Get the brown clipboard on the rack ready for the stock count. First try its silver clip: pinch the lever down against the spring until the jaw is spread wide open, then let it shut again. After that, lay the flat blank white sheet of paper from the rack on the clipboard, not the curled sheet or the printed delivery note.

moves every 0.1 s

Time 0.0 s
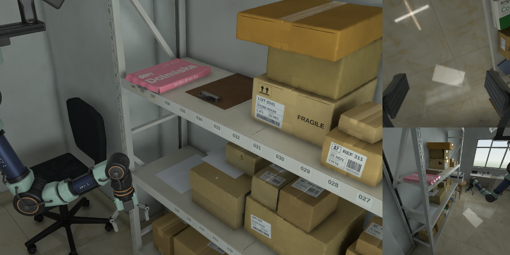C528 R448731506512599495591491540096e369699505

hold
B502503500
B508511500
B515522500
B523533500
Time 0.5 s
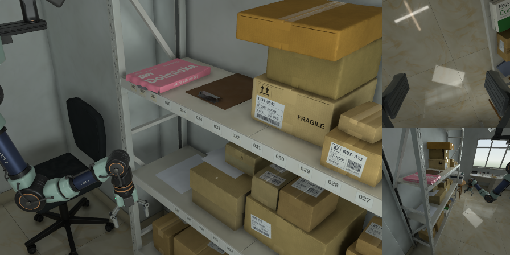C528 R448731511512599495591491540096e369699510

B529542500
B534548500
B536551500
B538553500
B536552500
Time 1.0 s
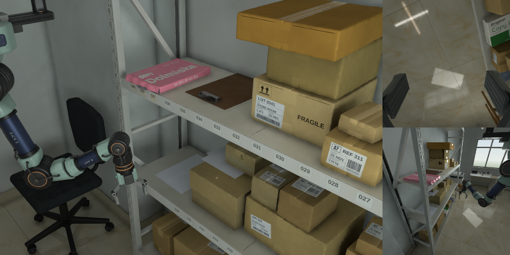C528 R443731544512599495591491540096e365699540

B535550500
B530543500
B525536500
B518526500
B510515500
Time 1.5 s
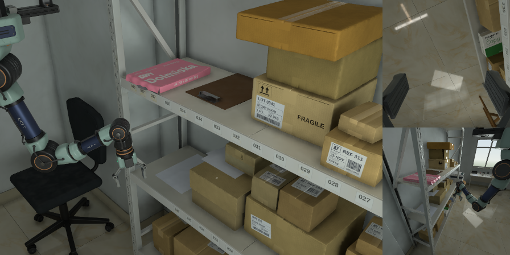C528 R440731568512599495591491540096e361699566

hold
hold
hold
hold
hold
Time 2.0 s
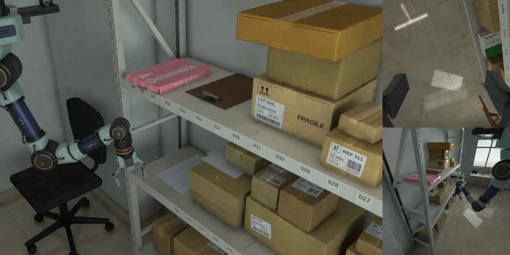C528 R440731568512599495591491540096e361699567

R503495501502503499460
R506490502504506498460
R510485502507508497460
R512482503508510496460
R515479503510512495460
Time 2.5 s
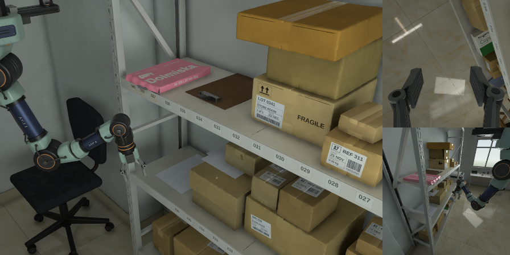C528 R444724570517599503595483526056e364698566

R515477504511514495460
R516475504511515494460
R517475504511514494466
R517475504511514494500
R517475504511514494500
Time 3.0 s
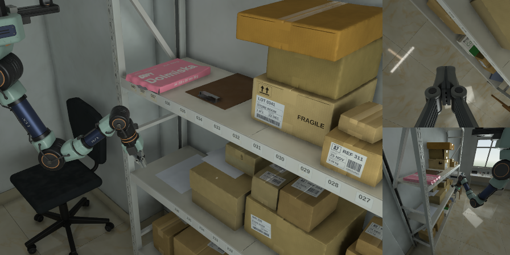C528 R453711572530594517596471496000e370696565

R516475504512515494500
R517475504512515494500
R517474504511514494500
R517472504512514495500
R519467504512513496500
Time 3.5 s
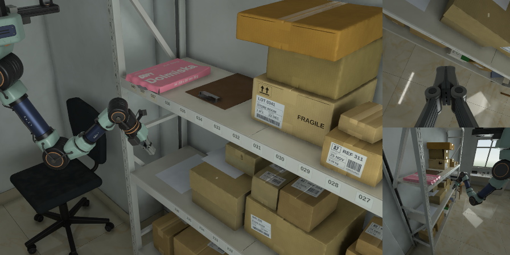C528 R461698574543587526588466467000e375694563

R519463503512512497500
R521457503513510498500
R522452503515510499500
R524449503515509500500
R522450503514509500500
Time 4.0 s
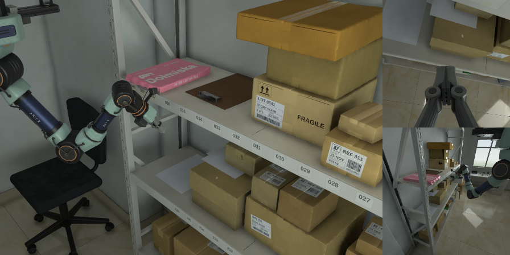C528 R473673576551577538578477442000e390685560

R523449504514509500500
R523450505514509500500
R526451507511508501500
R528454510508506503500
R531457515505505505500
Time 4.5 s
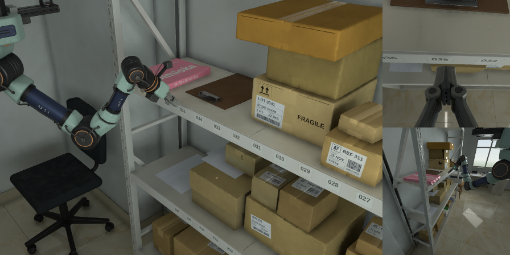C528 R486647580554571545569492428000e407669558

R531461518503504506500
R529466518501503506500
R524473514500502505500
R517481510500501503500
R512487507500501502500
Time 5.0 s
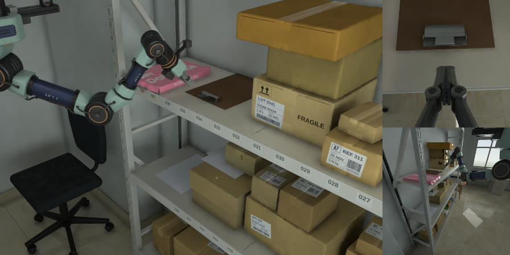C528 R499632587549575544567500426000e420648563

R506494503
hold
R500501500
hold
hold
hold
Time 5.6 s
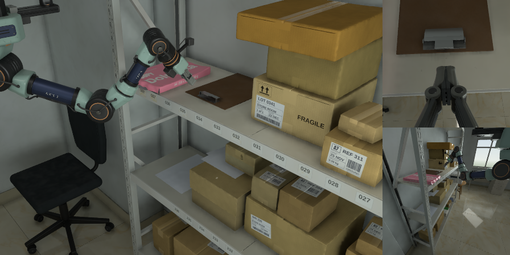C528 R500632588549576544566500425000e421645564

R507505508499500502500
R515511516497500503500
R521515522495500504500
R521516522495500505500
R520517521495500506500
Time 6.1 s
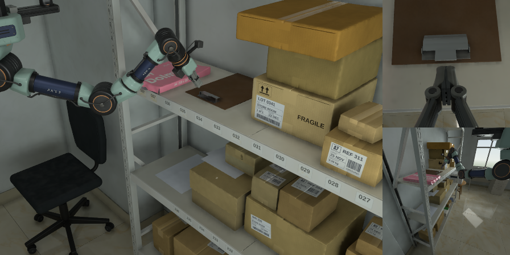C528 R506636594545580540567500425000e423639570

R517517517495500505500
R512517510496501504500
R506517505497501503500
R502516501497500502500
R500514500
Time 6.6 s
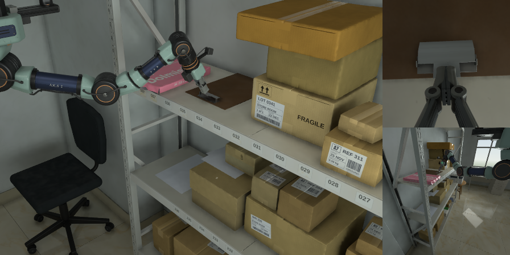C528 R513646600538586534566500425000e424633574

R499513500
R498515499
R498520499
R498522499
R499522500
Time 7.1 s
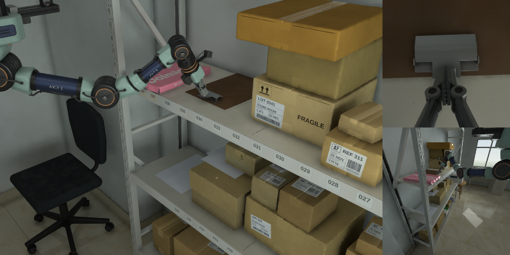C528 R512649600539586534567499425000e423637574

R500521500
R500519500
hold
hold
R501512501
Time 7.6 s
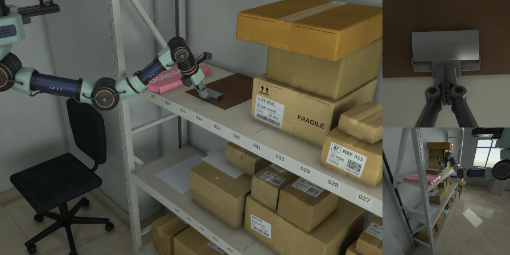C528 R512650600539586534567499426000e423638574

R502507502
R502501502500501500500
R502498502501501500500
R499496500504502499500
R496491498506503498500
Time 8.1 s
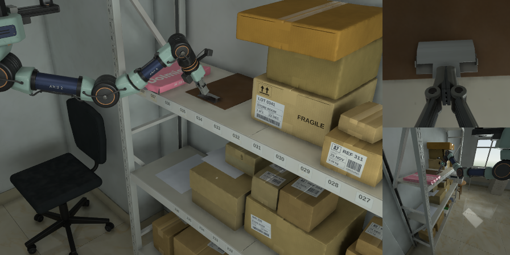C528 R512647600540585535566501425000e424636574

R490486496509506497500
R483488495511508497500
R474495493513510499500
R469499494514511501540
R465502493514512503540
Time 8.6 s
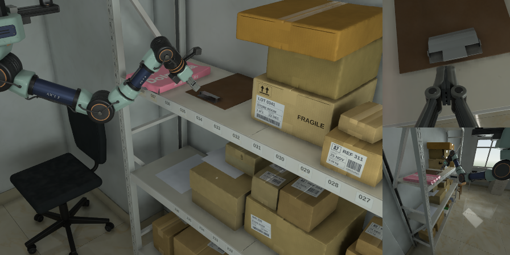C528 R502642597549575544553515417000e418651569

R465504495514512504540
R464505494515512505540
R464505494514511505540
R464504494514511505531
R463504494514512505500
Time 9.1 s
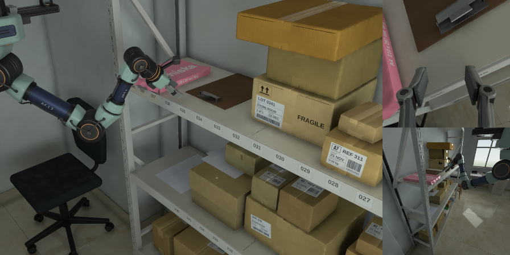C528 R484644594554567551533539414058e408668565

R464505495514512505500
R465507497514512505500
R467510501514512505500
R469515506514511506500
R473521513514510508500
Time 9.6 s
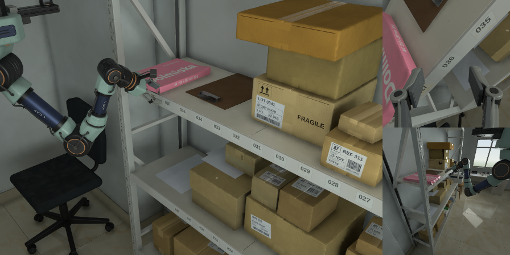C528 R466648594561559554510561422060e395682564

R476527519513510509500
R478530523513510509500
R478531524513510509500
R478531524513510509500
R478531524513510509500
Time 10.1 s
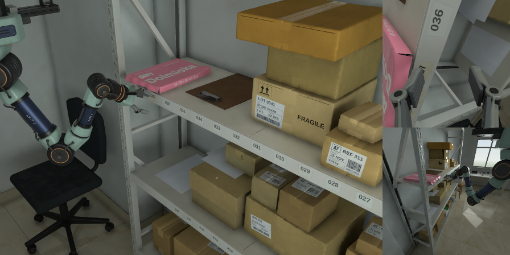C528 R454663605562555556485578439060e374694569

R478531524513510509500
R478530524512510509500
R481526521511509508500
R485522517509507506500
R489516511506505504500
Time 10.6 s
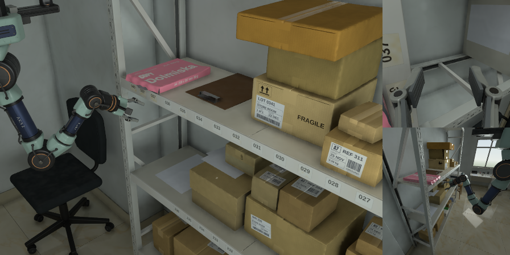C528 R444678616563553556465585460060e354700570

R492511508505503503500
R496505504503501502500
hold
hold
R500500500
R500501500
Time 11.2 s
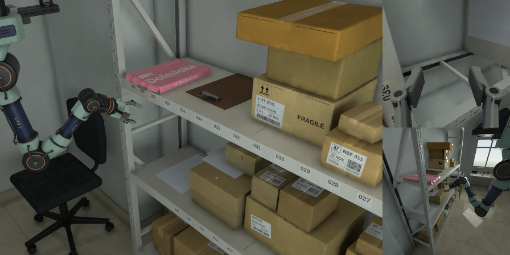C528 R441680618563553557461585465060e350701569

R500503500
R500508500e500508500
R500513500e501515501
R500518500e501520501
R500522500e499521500
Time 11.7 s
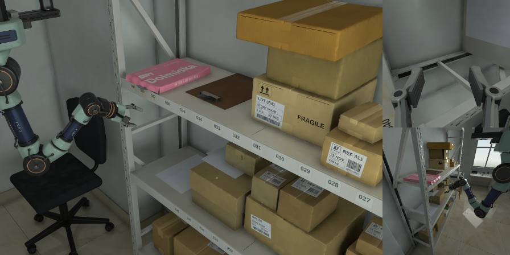C528 R441685618563553557461585465060e350706569

R500528500e496523499
R500526500e496522499
R500524500e498521500
R500520500e501521500
R500520500e501522501
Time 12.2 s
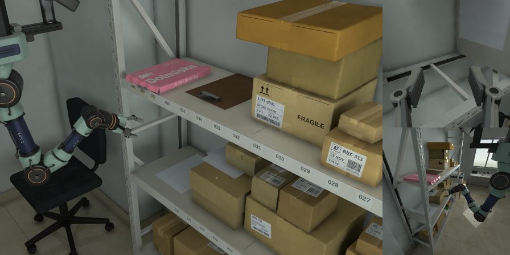C528 R441698618563553557461585465060e348717569

R500521500e501522500
R500522500e500522500
R500523500e500522500
R500521500e501522500
R500521500e501522500
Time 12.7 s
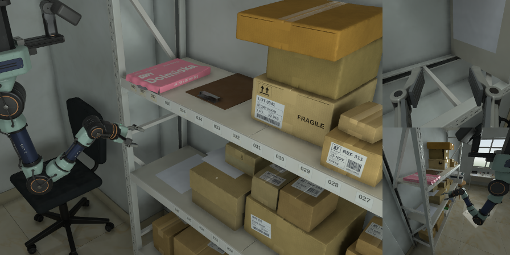C528 R441710618563553557461585465060e349729569

R500521500e500522500
R500523500e499522500
R500521500e500521500
R500521500e500521500
R500520500e501521500
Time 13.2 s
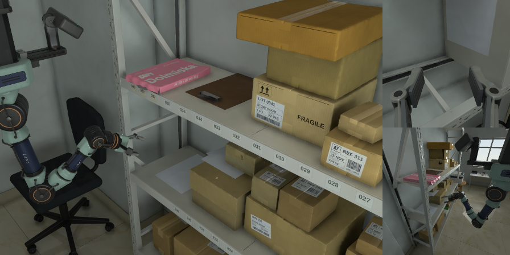C528 R441722618563553557461585465060e349740569

R500520500e501521500
R500520500e500521500
R500519500e501521501
R500514500e505520502
R500509500e504514501
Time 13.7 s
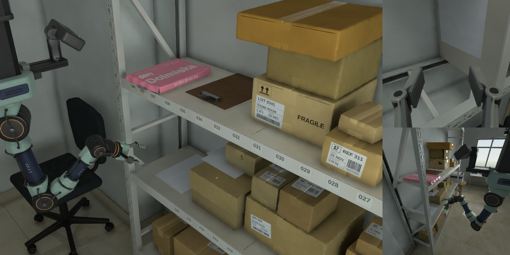C528 R441731618563553557461585465060e349751569

hold
R500501500
hold
hold
R507507506499500501500
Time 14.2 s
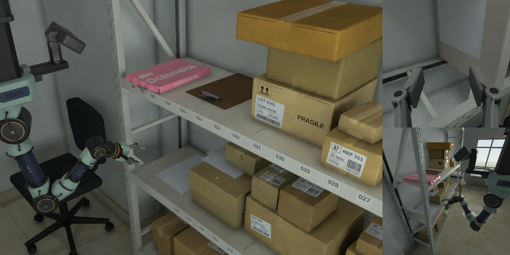C528 R441732618563553557461585465060e350753569

R514513512498501502500
R522518518498501502500
R526522521498500503500
R531527525497500503500
R536530529496500504500
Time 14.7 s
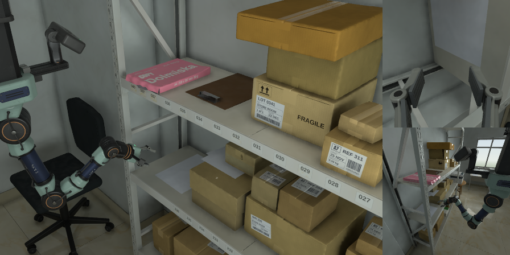C528 R453742628561558554457582462060e358751573

R537532530496500504500
R536531530496500504500
R535531529496501504500
R536531530497501504500
R536530528497500503500
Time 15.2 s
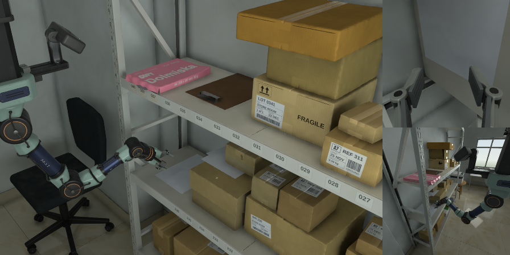C528 R472759644556566550450575457060e374744583

R533530527497500503500
R531529526497500503500
R527526523
R522523519499500501500
R516518515
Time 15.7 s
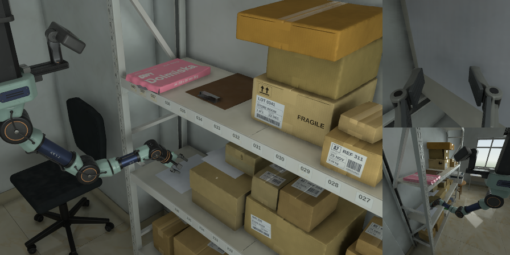C528 R487773657553570547447571453060e389732593

R512513511
R509509507
hold
hold
hold
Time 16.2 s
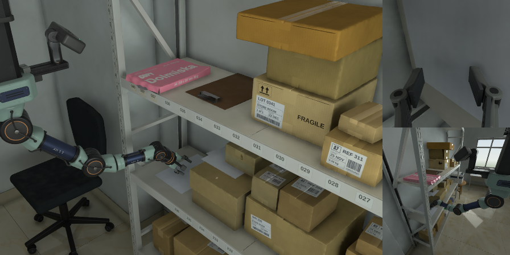C528 R491777660553570547447571453060e394727596

R500501500
hold
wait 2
R500502500
R500505500
R500506500
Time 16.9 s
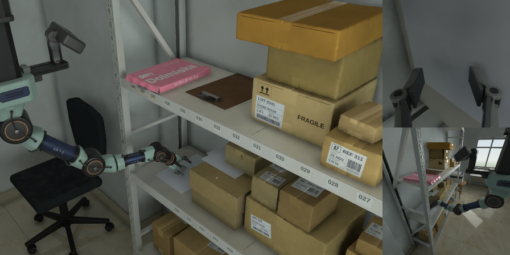C528 R491778660553571547447571453060e394727596

R500506500
R500506500
R500506500
R500505500
R500499500
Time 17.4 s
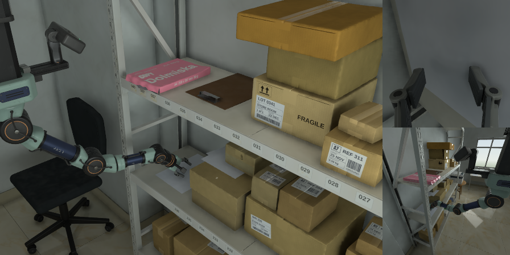C528 R491781661553570547447571453060e394726597

R500498499
hold
hold
hold
hold
R498502498
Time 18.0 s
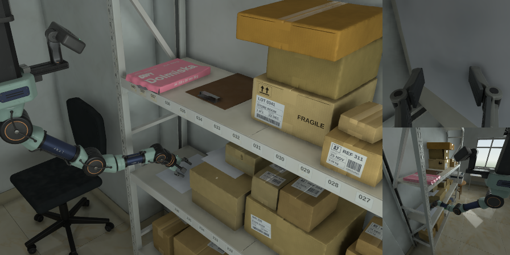C528 R491780660553570547447571453060e394726597

R495503496499500500500
R488503489
R480502483
R473501477
R469501474
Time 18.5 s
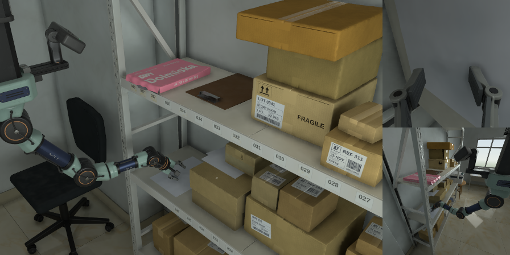C528 R482781652553571546447571453060e386735591

R467501472
R467501472
R470501475
R473501477
R479501482
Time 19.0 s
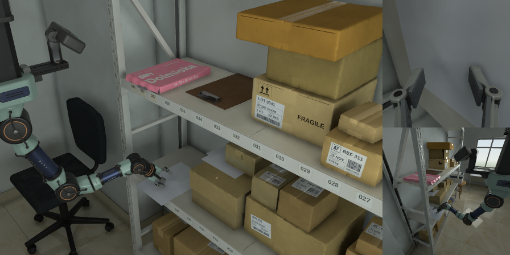C528 R467781639553571547447571453060e368747580

R485501488
R491501493
R494500495
R497493497
R499486499
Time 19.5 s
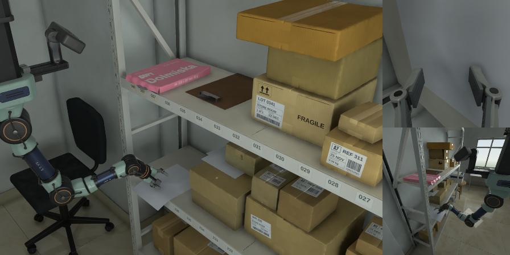C528 R463779636553571547447571453060e363749577

R500488500
hold
hold
hold
hold
